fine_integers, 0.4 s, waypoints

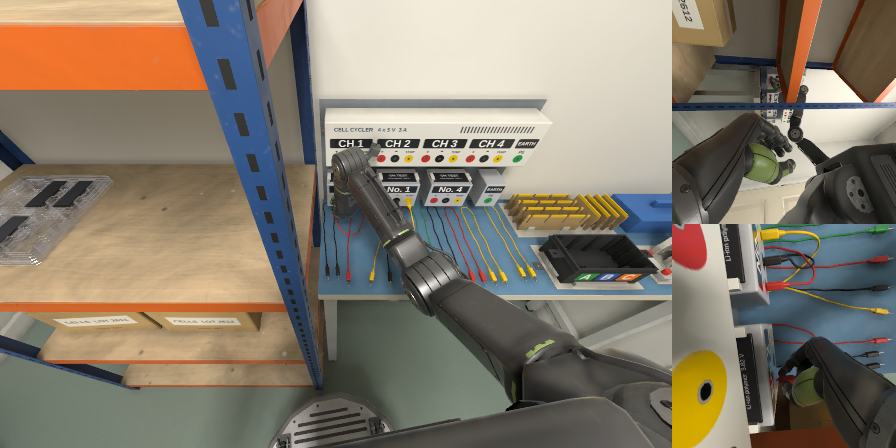R 650 -96 79, 68 39 -62, -42 -49 -77, 0, tips 3 43 121, 16 61 126, 6 45 63, -10 43 56, -22 42 51. L 70 212 47, -6 -74 66, -96 22 15, 10, tips 15 -34 125, 21 -59 126, 4 -59 126, -13 -60 122, -28 -62 109. Base. Head -9 49. Camera 98 -11 609, 65 -10 -75, -15 -99 0
65036,-9584,7937,-21319,9414,-6662,0,304,4307,12060,1581,6069,12650,647,4515,6282,-1010,4306,5588,-2201,4205,5098,7019,21244,4714,6758,-5973,12012,998,1505,-3414,12458,2101,-5894,12556,411,-5931,12562,-1252,-6026,12184,-2763,-6178,10941,0,0,0,-1492,8485

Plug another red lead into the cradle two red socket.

63989,-9769,8576,-21292,9359,-6709,0,343,4139,12055,1549,6264,12617,643,4518,6275,-1020,4330,5565,-2163,4210,5110,7008,21261,4701,6759,-5962,12011,982,1516,-3416,12461,2099,-5891,12557,413,-5925,12565,-1254,-6020,12187,-2752,-6138,10944,0,0,0,-1488,8485
